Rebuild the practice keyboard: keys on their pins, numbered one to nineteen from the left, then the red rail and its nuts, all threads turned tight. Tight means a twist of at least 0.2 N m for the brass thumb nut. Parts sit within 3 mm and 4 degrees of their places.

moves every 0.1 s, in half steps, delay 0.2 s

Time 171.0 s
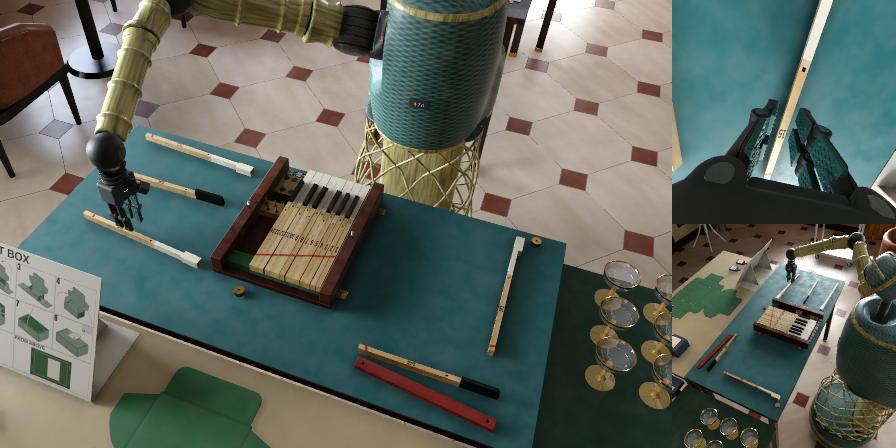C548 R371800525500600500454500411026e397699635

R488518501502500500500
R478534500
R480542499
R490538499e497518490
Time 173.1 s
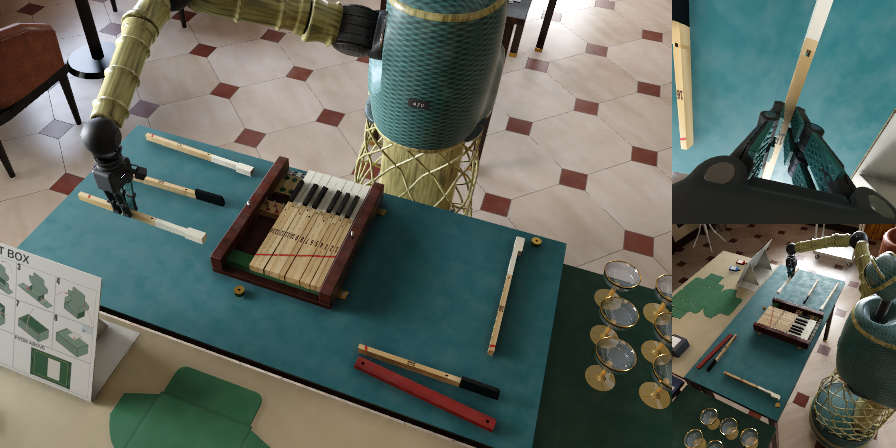C548 R375785525500600499467499406012e398695639

R619492494500444500500e499500510
R619498496500442500500
R616500498498442500500
R617500496498442498500e505488490
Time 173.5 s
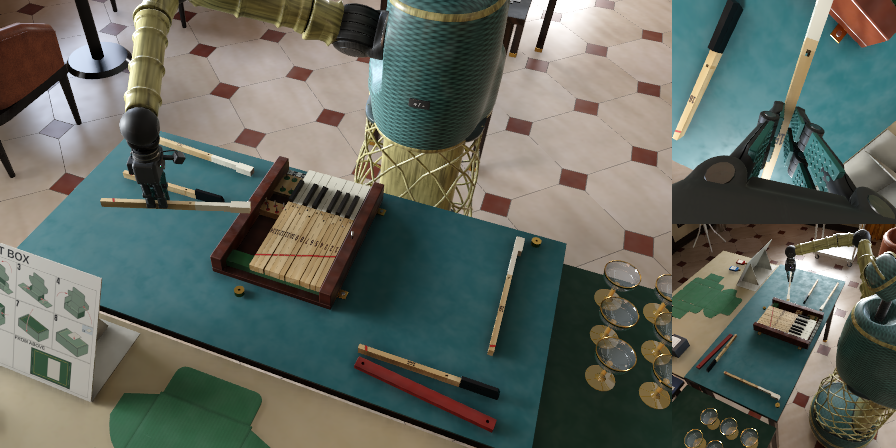C548 R400782525498600499508499400012e398693641

R619500496500444498500e505488482
R621502496500442500500e506488476
R619502496500442500500e508484468
R615502496500444500500e511480463
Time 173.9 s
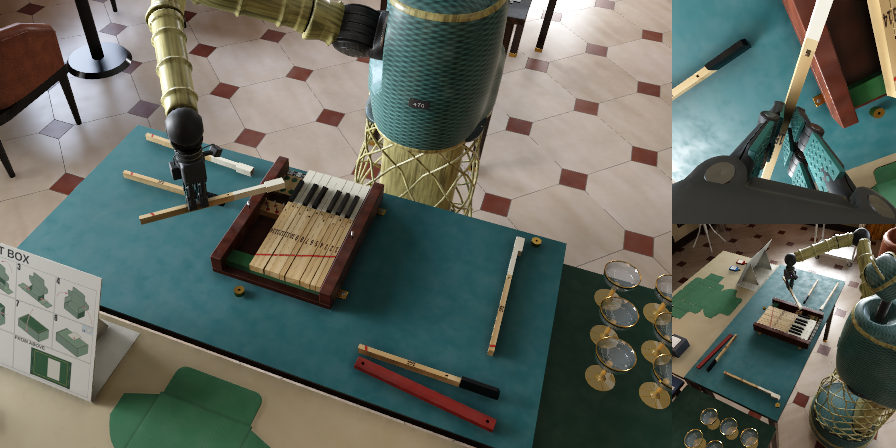C548 R425782524498600497549498413012e400690638

R613504496498446502500e513478459
R609508495498448502500e515478453
R602510497500450500500e515480451
R592516496500454500500e516484449
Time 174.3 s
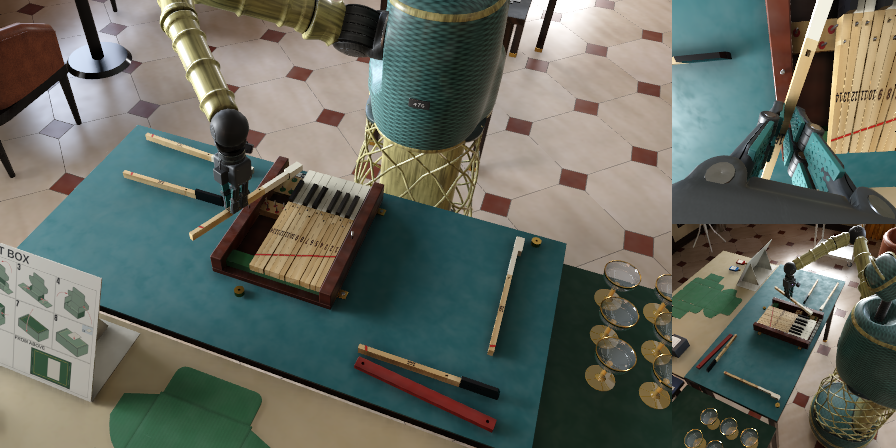C548 R447782524498600495577499436012e402686631

R568524497500466500500e513492455
R544526499500478500500e508500466
R522518500
hold
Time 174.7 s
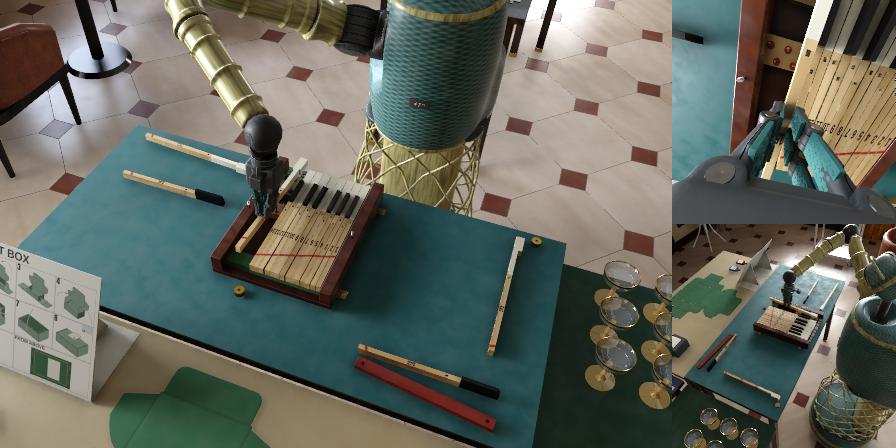C548 R464786523498600495592500461012e405682621

hold
hold
R502506502
R502514502500498500500
R502520502
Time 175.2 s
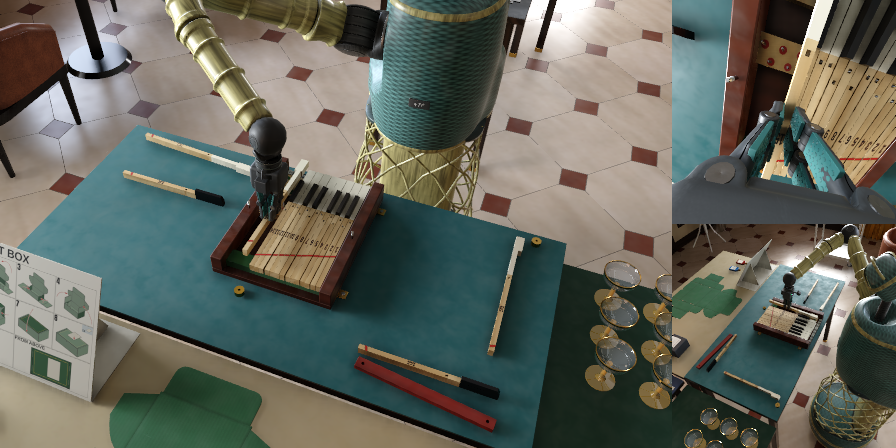C548 R465788523498600494593500463012e406683618

R500522500
R500522500
R502516500
R502508500
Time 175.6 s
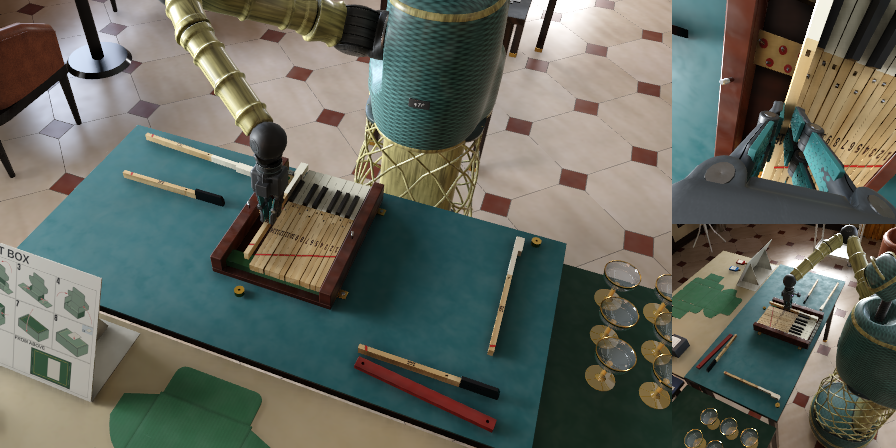C548 R465792524498600494593500464012e406684617

hold
hold
R500508500
R500518500500502500510
